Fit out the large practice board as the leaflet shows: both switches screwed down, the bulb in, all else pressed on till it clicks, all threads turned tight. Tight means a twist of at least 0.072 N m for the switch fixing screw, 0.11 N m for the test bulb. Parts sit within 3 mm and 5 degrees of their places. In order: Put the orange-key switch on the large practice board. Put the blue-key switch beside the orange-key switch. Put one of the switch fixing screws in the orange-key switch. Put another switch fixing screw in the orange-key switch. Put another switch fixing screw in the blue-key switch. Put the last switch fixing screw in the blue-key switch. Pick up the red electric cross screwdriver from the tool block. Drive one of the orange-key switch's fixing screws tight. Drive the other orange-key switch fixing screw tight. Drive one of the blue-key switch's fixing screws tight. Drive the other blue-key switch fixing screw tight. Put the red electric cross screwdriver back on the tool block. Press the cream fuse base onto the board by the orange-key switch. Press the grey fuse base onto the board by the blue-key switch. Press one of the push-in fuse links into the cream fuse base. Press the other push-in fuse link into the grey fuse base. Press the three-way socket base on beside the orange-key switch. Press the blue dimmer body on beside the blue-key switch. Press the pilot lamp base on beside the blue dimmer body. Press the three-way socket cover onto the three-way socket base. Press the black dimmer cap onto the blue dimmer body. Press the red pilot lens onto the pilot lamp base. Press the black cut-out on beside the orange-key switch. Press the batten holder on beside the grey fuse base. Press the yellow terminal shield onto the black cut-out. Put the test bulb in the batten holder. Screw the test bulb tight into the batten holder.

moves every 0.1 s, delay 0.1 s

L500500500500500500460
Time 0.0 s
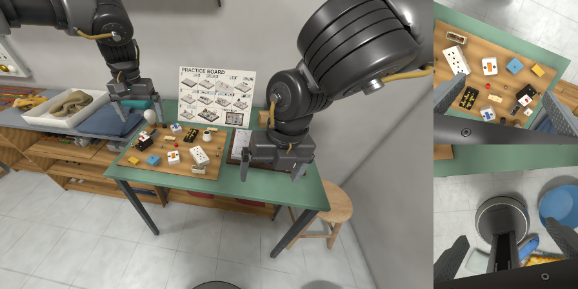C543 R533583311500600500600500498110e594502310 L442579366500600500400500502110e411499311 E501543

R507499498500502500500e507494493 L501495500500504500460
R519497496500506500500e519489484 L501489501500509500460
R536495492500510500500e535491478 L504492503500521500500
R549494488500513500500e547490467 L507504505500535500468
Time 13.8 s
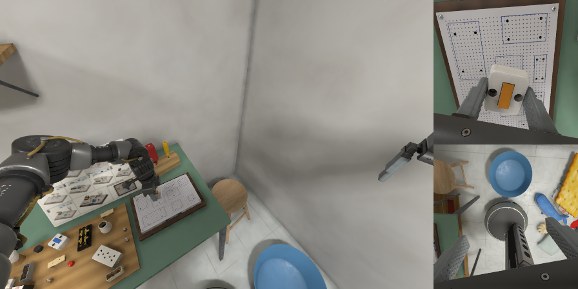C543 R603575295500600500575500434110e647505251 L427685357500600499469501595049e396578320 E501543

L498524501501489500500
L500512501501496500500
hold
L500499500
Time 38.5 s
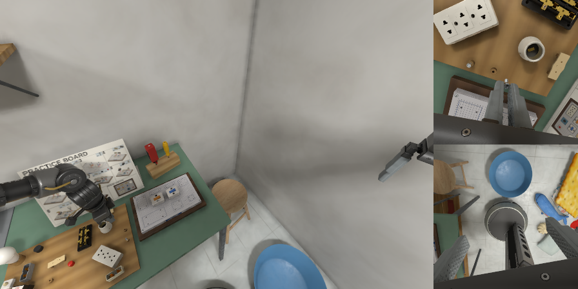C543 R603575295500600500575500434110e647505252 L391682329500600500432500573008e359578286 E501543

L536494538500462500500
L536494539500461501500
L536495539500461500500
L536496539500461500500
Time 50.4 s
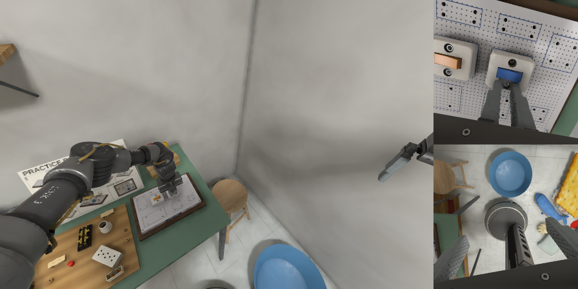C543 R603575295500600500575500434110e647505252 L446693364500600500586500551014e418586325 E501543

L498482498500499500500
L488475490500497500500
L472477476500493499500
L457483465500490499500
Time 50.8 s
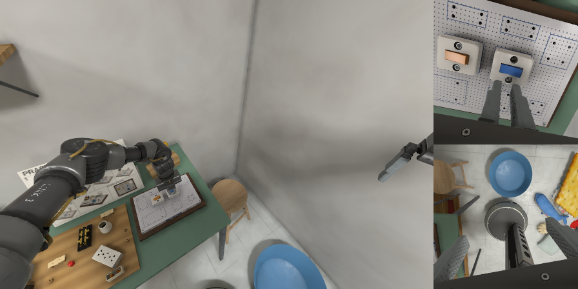C543 R603575295500600499575500434110e647505251 L444687362500600500585500552014e412582325 E501543

L451492459500489500500
L450497458500489500507
L451500458499489500500e449494468
L451500458499489500500e452494465
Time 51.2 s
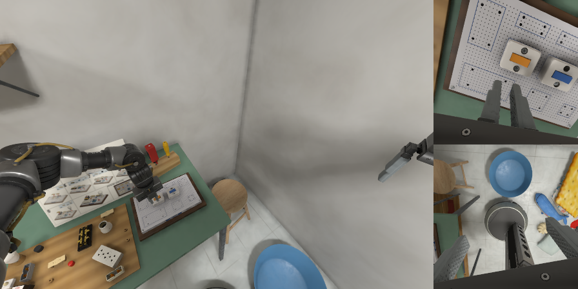C543 R603575295500600499575500434110e647505252 L428682349500600501578500563014e387579315 E501543

L452500459500489500500e454493461
L451500458500488500500
L450500458499488499500
L450500458499489499500
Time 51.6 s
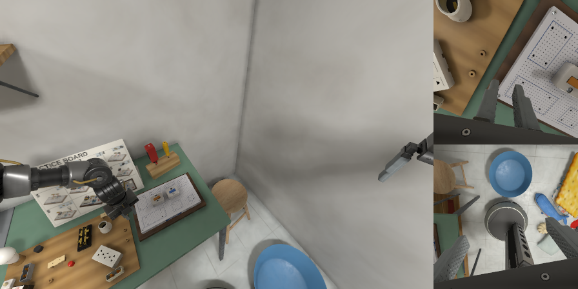C543 R603575295500600499575500434110e647505252 L405682329500600501564500577021e367576298 E501543

L450500458500489500500
L452499459500489500500
L452499459500489500500
L451500458500489500500
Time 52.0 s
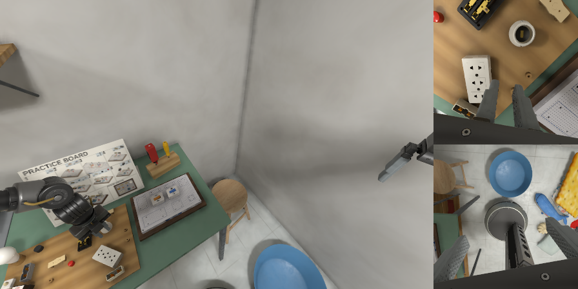C543 R603575295500600499575500434110e647505252 L384682312500600500551500586021e353572278 E501543

L451500458500489500500
L450500458500488500500
L451500460500488500500
L451499460500489500500
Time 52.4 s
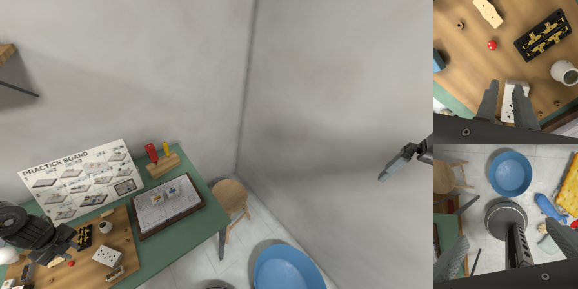C543 R603575295500600500575500434110e647505252 L363682294500600500536500593021e345566257 E501543

L451499459500489500500
L450499458500489500500
L450500457500488500500
L451501458500488500500
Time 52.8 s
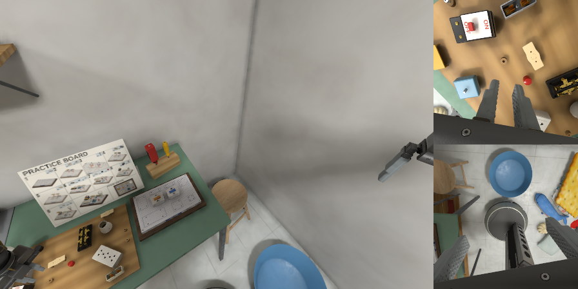C543 R603575295500600499575500434110e647505252 L343682277500600500520500598021e342560243 E501543

L451502459500489500500
L455508463500490501500
L463517469500492501500
L474523479500494501500
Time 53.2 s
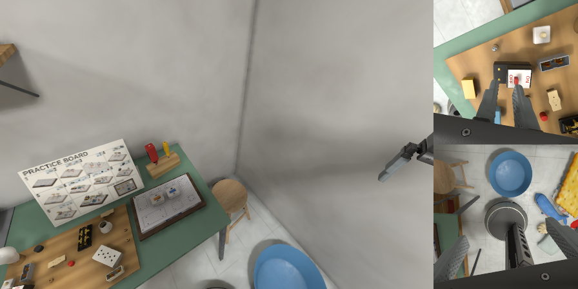C543 R603575295500600500575500434110e647505252 L323683260500600500504500600021e342558238 E501543

L488522490
L498516498
L501508500500500500500
hold
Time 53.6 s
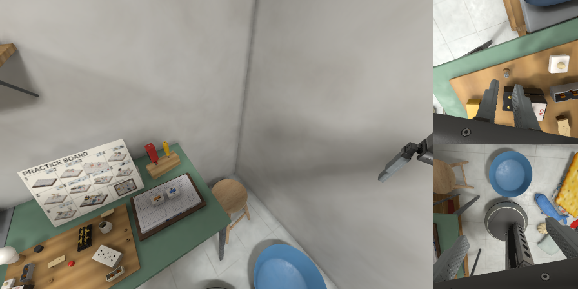C543 R603575295500600500575500434110e647505251 L316692254500600500499500600021e343565244 E501543

hold
hold
L500507501
L500515501
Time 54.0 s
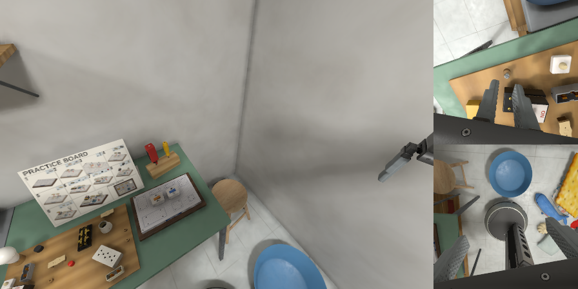C543 R603575295500600500575500434110e647505252 L316692255500600500499500600021e343565244 E501543

L501519500
L501518500
L501514500
L500509500
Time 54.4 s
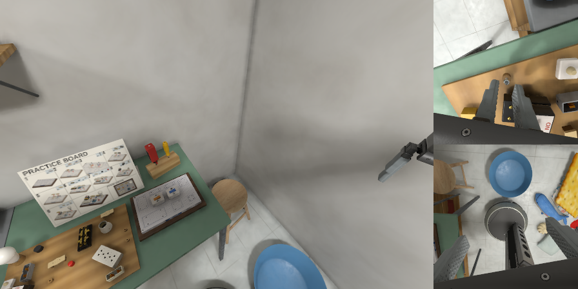C543 R603575295500600499575500434110e647505252 L316699255500600500499500600021e344572248 E501543

L500505500
hold
hold
L500499500500500500494
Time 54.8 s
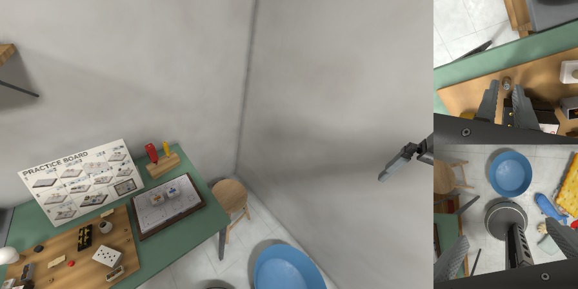C543 R603575295500600500575500434110e647505252 L316702255500600500499500600021e345575249 E501543

hold
hold
L500500500500500500494
hold
L500500500500500500497
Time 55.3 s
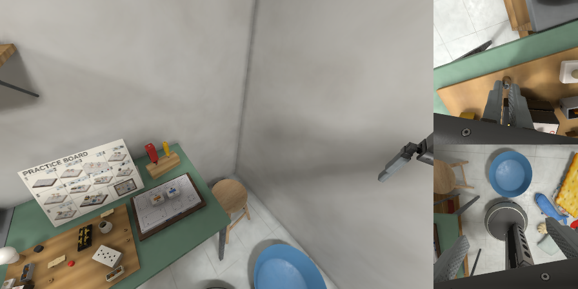C543 R603575295500600500575500434110e647505252 L316702255500600500499500600011e345575249 E501543

hold
L500500500500500500497
hold
hold
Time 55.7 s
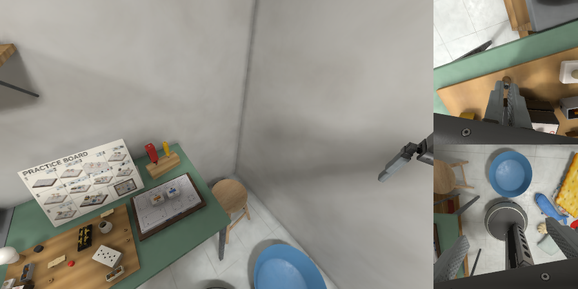C543 R603575295500600500575500434110e647505252 L316702255500600500499500600008e345575249 E501543

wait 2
L501487500
L501473500
L501459501500499500500
L506455505500497500500
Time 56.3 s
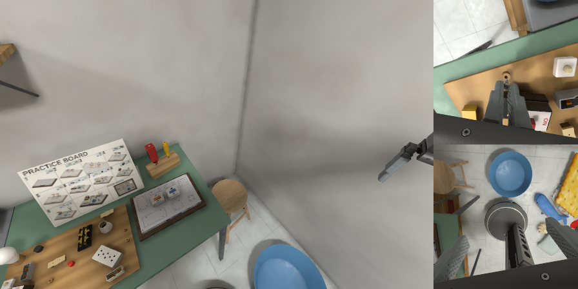C543 R603575295500600499575500434110e647505251 L316694255500600500498500600008e344569246 E501543

L521462519500491500500
L536474534500485500500
L544486544500481499500
L545495545499479499500
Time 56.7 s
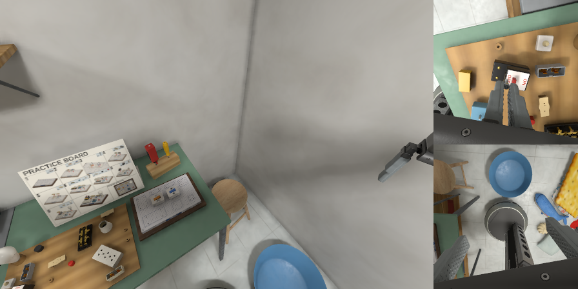C543 R603575295500600500575500434110e647505252 L326680265499600501483499598008e342556237 E501543

L546499546499479499500
L547500546500479500500
L547499545500479500500
L547498545500479500500
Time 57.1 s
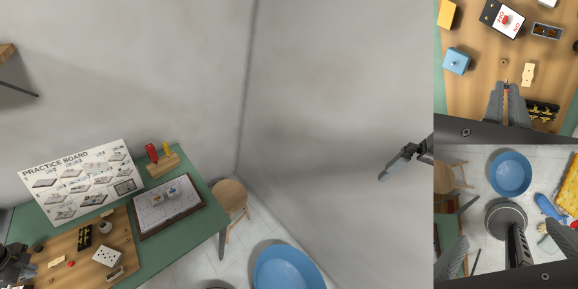C543 R603575295500600499575500434110e647505252 L346679283500600500454500589008e343560244 E501543

L547498545500479500500
L547499545500479500500
L546500544500479499500
L546499545500479499500
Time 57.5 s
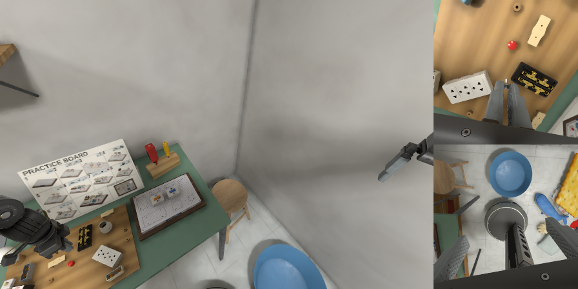C543 R603575295500600500575500434110e647505252 L365679302500600500429500571008e345567258 E501543

L546499544500479500500
L546498544500480500500
L546498544500480500500
L547499545500479500500
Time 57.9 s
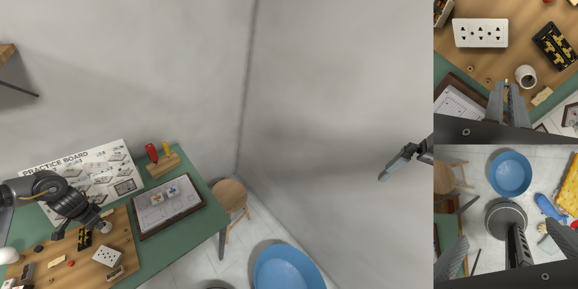C543 R603575295500600500575500434110e647505252 L384678321500600500412500547008e353575276 E501543

L547499545500479500500e534512548
L547499545500479500500
L546498545500479500500
L546498544500479500500
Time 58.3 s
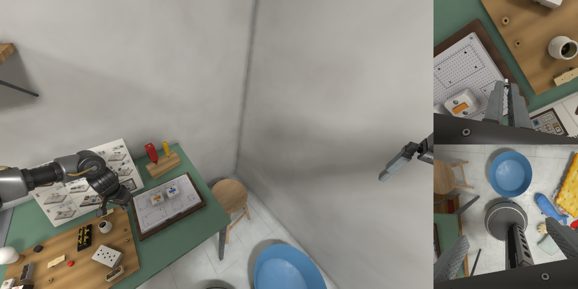C543 R603575295500600500575500434110e647505251 L404677339500600500402500518008e367580296 E501543

L546498544500479500500
L546499544500479501500
L546499544500480501500
L545501543500480500500
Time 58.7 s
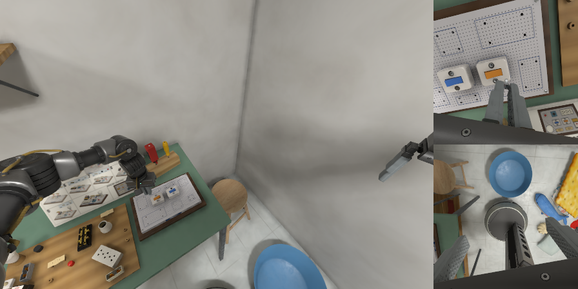C543 R603575295500600500575500434110e647505252 L423677358500600500401500487008e387584312 E501543

L541508540501482500500
L534515533501485500500
L521519520501490500500
L508519509
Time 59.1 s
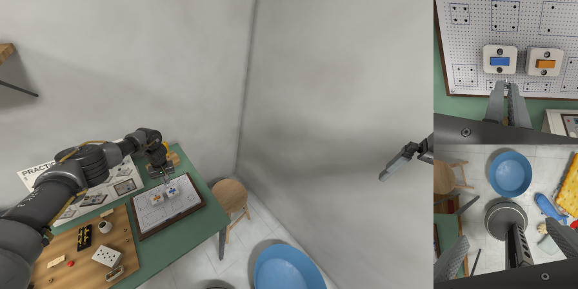C543 R603575295500600500575500434110e647505251 L439681373500600499407500463007e413587323 E501543

L500513502
hold
hold
hold
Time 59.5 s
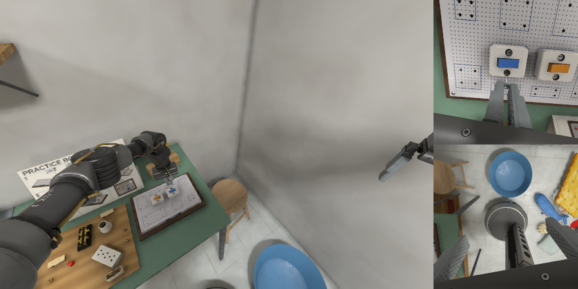C543 R603575295500600500575500434110e647505252 L440685375500600500408500462007e420589324 E501543

L500501500
L501502499
L501504498
L501504497
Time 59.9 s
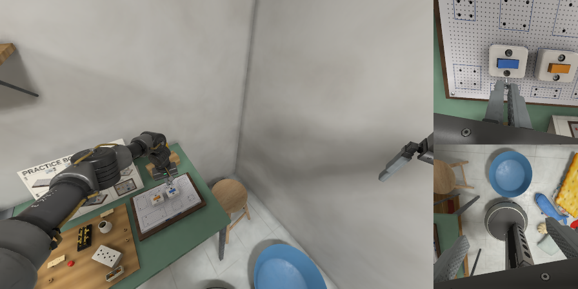C543 R603575295500600499575500434110e647505251 L440686374500600500408500462007e420590324 E501543

L501504497
L501504497
L501505498
L501505499
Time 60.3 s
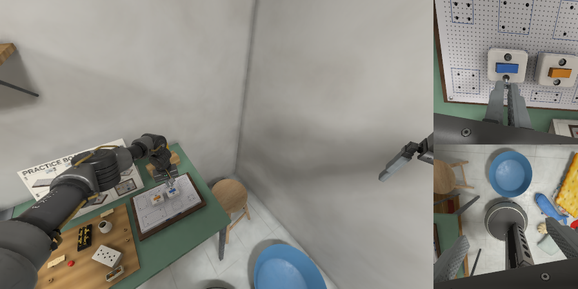C543 R603575295500600500575500434110e647505252 L441688373500600500407500462007e420591323 E501543

L500505500
L500505500
L500505500
L500505499
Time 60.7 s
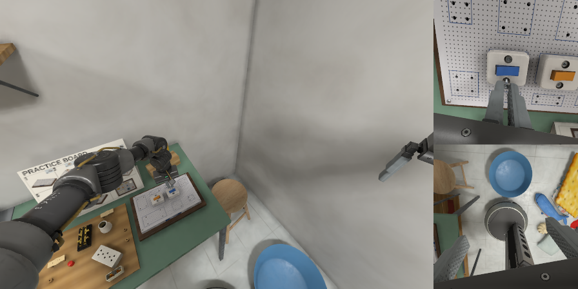C543 R603575295500600500575500434110e647505251 L441690373500600500408500462007e421592323 E501543

L500505499
L500505500
L500505500
L500503500
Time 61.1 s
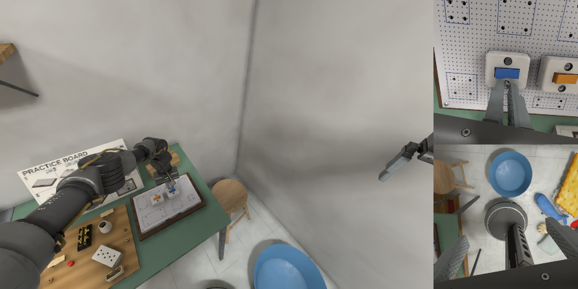C543 R603575295500600500575500434110e647505252 L441692373500600500408500462007e423593323 E501543

hold
hold
L500500500500499500506
hold
L500500500
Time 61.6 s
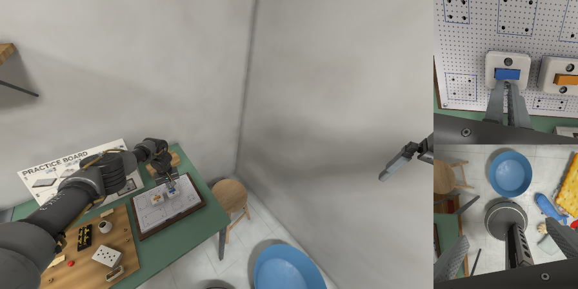C543 R603575295500600500575500434110e647505252 L441693373500600500408500461007e424594323 E501543

hold
L499498500
L498487500
L493475499e477485503
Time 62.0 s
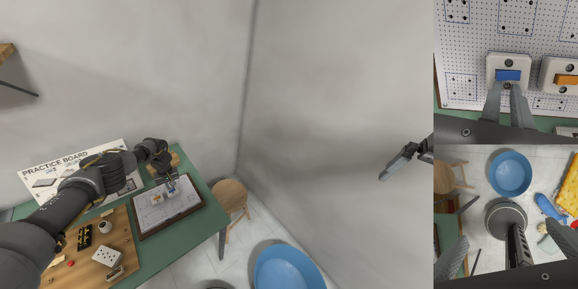C543 R603575295500600499575500434110e647505251 L441692373500600500408500461013e423594323 E501543

L477467498e462478500
L458464495
L445468493
L438472494
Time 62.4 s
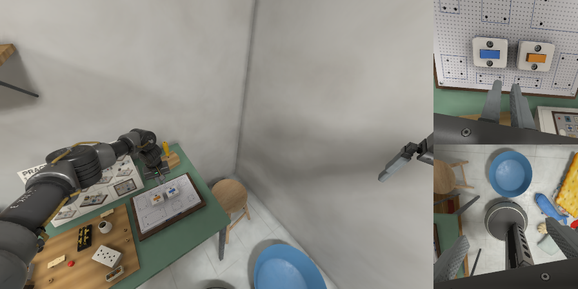C543 R603575295500600499575500434110e647505252 L429678372500600501408500461013e408586322 E501543

L437475494
L439476494
L438477494
L438476494
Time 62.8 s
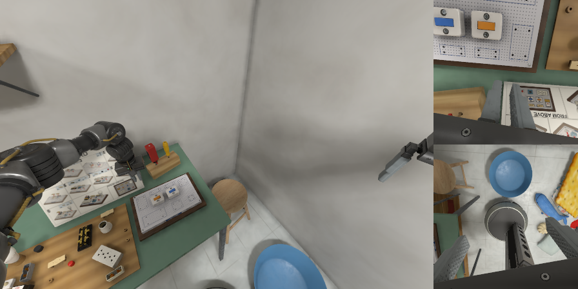C543 R603575295500600499575500434110e647505252 L403668369500600500408500461013e389579316 E501543

L437476493e474480488
L438477493e479476491
L438477493e484473495
L438477494e490477497
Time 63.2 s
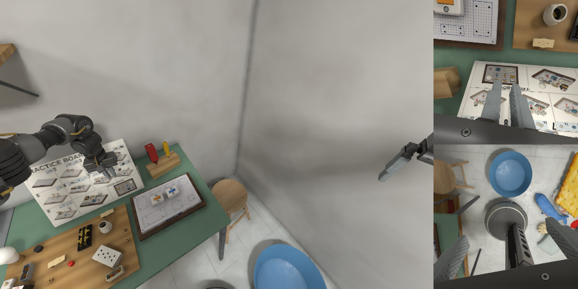C543 R603575295500600500575500434110e647505252 L377658367501600500408501461013e378571310 E501543

L442478494e496481501
L451481495e504489506
L463485497e508494509
L476491498e509498508
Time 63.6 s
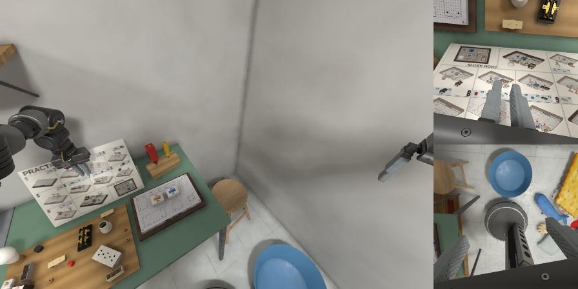C543 R603575295500600500575500434110e647505252 L356651365501600500408501461013e376563310 E501543

L488496500e507499506
hold
L500500500
hold
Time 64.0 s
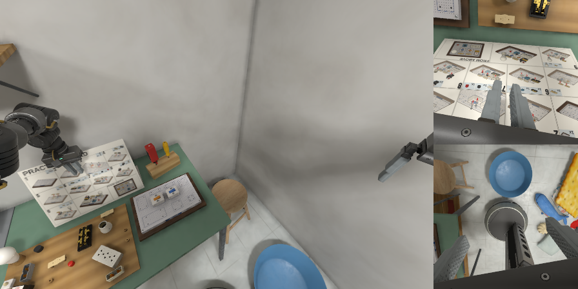C543 R603575295500600500575500434110e647505252 L350648364500600500408501461013e379562312 E501543

B500500499
B500500491
B501500476
L502500501 B502500458
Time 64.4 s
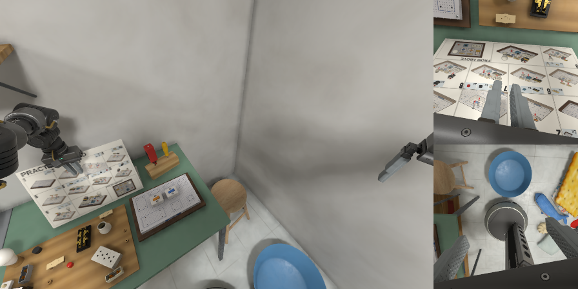C543 R603575295500600499575500434110e647505253 L350648364500600500408500461013e378562311 E501543

R503501499 L504499502 B503500444
B503500435
L503498501500501501500 B503500431
B503500432
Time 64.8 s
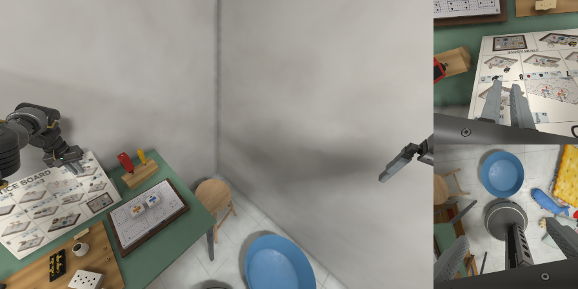C543 R603575295500600499575500434110e646506255 L350648364500600500408500461013e377562309 E501543

L499500498500500500500 B503500439
B503500450
L498501499 B502500464
L497501500 B501500482
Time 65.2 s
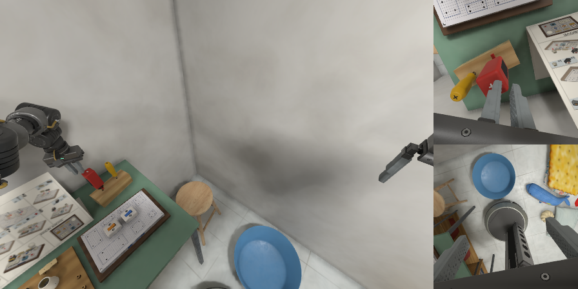C543 R603575295500600500575500434110e646506253 L350648365500600500408500462013e378562311 E501543

R499499501 L497500499
R498499500 L497500498
hold
hold
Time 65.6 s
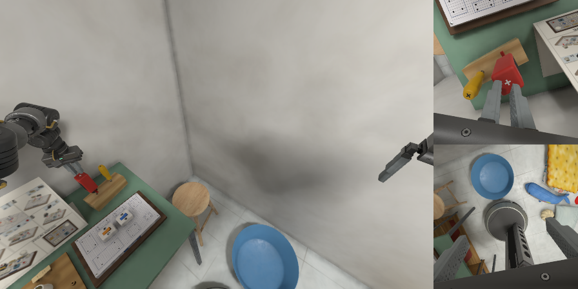C543 R603575295500600500575500434110e647505251 L349648364500600500408500462013e379562312 E501543

hold
hold
E503500
E519502
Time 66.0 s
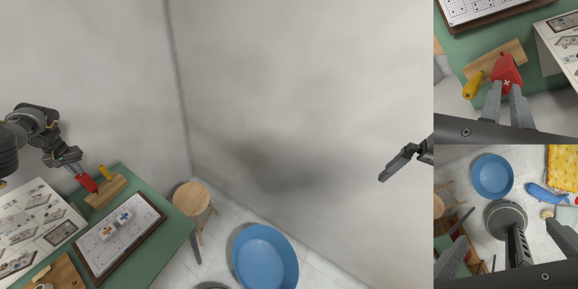C543 R603575295500600499575500434110e647505251 L349648364500600500408500462013e379562312 E501543

E545505
E578509
E609512
E635515
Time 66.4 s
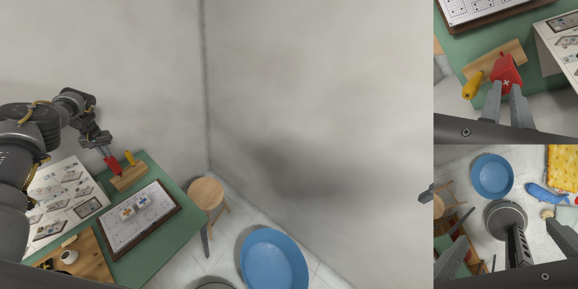C545 R614575274500600500561500421110e648505222 L379648392500600500402500481013e398562336 E512545

E652517
E658518
E655518
E641516
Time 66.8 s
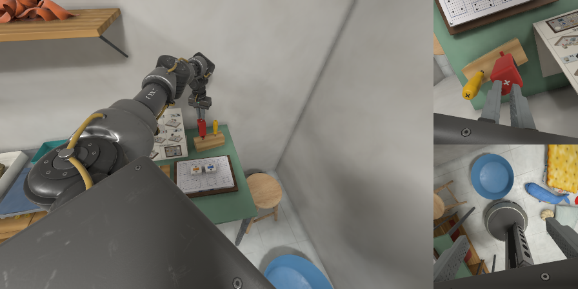C549 R616574200499600500502500400110e614504139 L498646435500600500410500543013e479560378 E549549

E618513
E587509
E552506
hold
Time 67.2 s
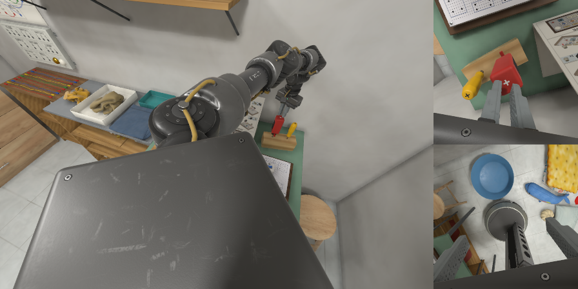C552 R588573151499600500455500411110e557503098 L593646414500600500440500580013e550559373 E577552

hold
hold
hold
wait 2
L500491500500506500540
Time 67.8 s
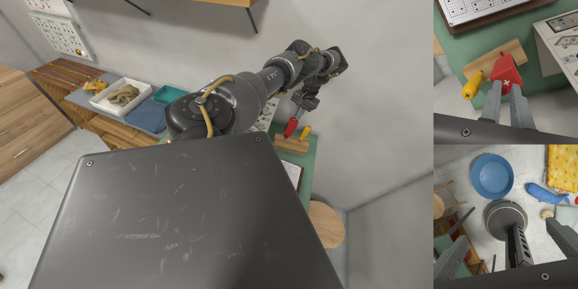C552 R583573146499600500450500413110e549503095 L603645408500600500445500584013e558559370 E580552

L500483500500515500540
L499484500500530500540
L499491500500542500531
L499498500500549500500
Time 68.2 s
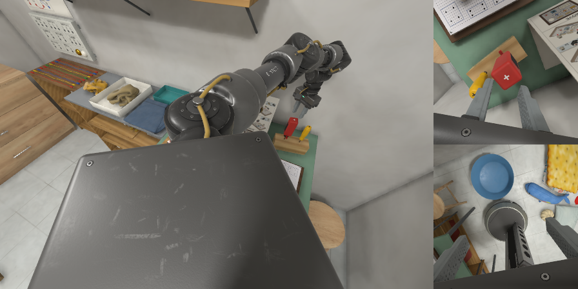C552 R583573146499600500450500413110e549503095 L603641408500600500465500594043e556555371 E580552

L500502500500551500500
L500505500500551500500
L500505500500551500500e500502499
L500505499500551500500e501504499
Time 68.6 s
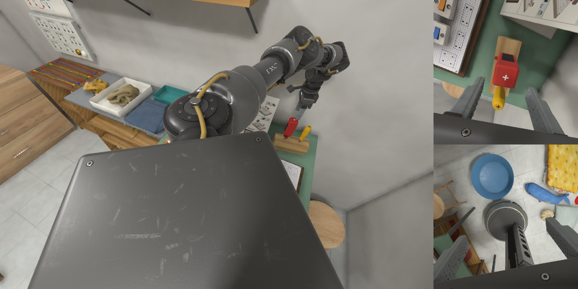C552 R583573146499600500450500413110e549503095 L603641408500600500536500593060e555552372 E580552

L500506500500551500500e501503498
L500506500500551500500e502503499
L500505500500550500500e501504499
L500505500500547500500e500505499
